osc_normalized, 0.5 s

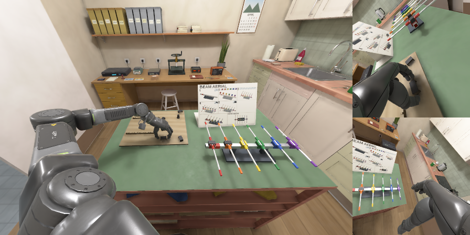R 444 -129 520, 0 0 -100, 100 0 0, 96, tips 15 -12 123, 21 106 124, 4 106 125, -13 107 122, -28 104 102. L 410 432 31, 0 0 -100, -71 70 0, 48, tips 15 -15 124, 24 -78 125, 6 -78 125, -10 -41 65, -22 -39 59. Base. Head 38 36. Camera 74 56 556, 62 50 -61, 62 -79 -2

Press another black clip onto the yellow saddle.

[0.000, 0.000, 0.000, 0.000, 0.000, 0.000, -1.00, 0.000, 0.000, 0.000, 0.000, 0.000, 0.000, 0.000, 0.000, 0.000, 0.000, 0.000, 0.000, 0.000, 0.000, 0.000, 0.001, -0.006, -0.016, 0.000, 0.000, 0.000, 0.22, -0.001, -0.037, 0.000, 0.000, 0.036, 0.000, 0.000, 0.030, 0.000, 0.000, 0.000, 0.000, 0.000, 0.000, 0.000, 0.000, 0.000, 0.000, 0.000, 0.000]
